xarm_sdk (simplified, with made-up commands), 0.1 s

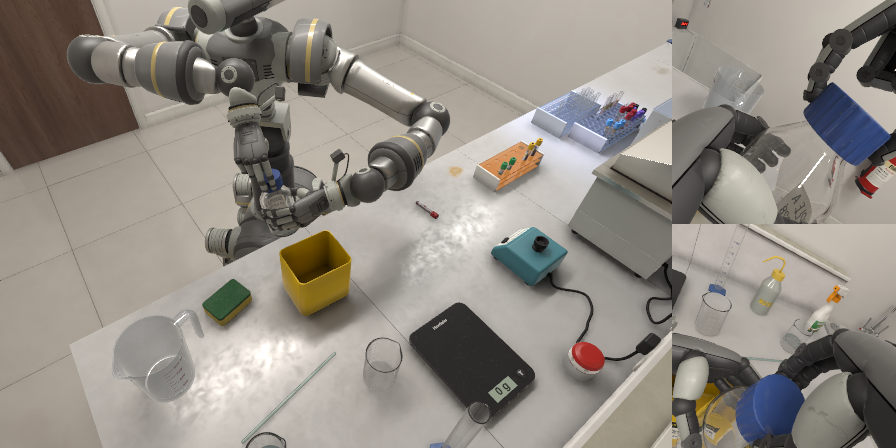R 542 172 283, 4 20 -98, 95 30 10, 38, tips 11 14 104, 21 64 105, 5 64 105, -8 34 48, -18 34 43. L 540 177 218, -27 -92 -29, -96 28 2, 57, tips 12 -5 104, 18 -75 105, 4 -75 105, -10 -77 102, -23 -81 89. Camera 1164 399 857, -67 -9 -74, -16 99 2
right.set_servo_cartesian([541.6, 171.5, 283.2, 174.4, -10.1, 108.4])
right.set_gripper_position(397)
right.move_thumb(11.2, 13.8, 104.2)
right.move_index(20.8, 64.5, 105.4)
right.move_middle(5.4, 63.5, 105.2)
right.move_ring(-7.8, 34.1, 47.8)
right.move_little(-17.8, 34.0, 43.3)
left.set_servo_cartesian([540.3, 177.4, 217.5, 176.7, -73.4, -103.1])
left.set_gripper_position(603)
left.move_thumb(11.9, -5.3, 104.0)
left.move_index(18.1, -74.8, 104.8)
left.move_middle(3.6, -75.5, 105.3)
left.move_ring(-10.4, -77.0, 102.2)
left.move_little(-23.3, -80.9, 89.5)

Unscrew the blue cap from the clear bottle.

right.set_servo_cartesian([540.6, 171.5, 283.2, 170.3, -6.9, 133.5])
right.set_gripper_position(246)
right.move_thumb(13.2, 25.8, 102.2)
right.move_index(19.8, 57.5, 104.4)
right.move_middle(5.4, 57.5, 103.2)
right.move_ring(-7.9, 34.2, 47.5)
right.move_little(-17.8, 34.9, 43.3)
left.set_servo_cartesian([540.4, 178.5, 218.6, 171.2, -73.5, -105.8])
left.set_gripper_position(441)
left.move_thumb(15.3, -50.9, 91.1)
left.move_index(17.5, -46.8, 100.9)
left.move_middle(3.1, -60.9, 102.6)
left.move_ring(-9.5, -70.0, 102.2)
left.move_little(-25.3, -78.7, 90.5)
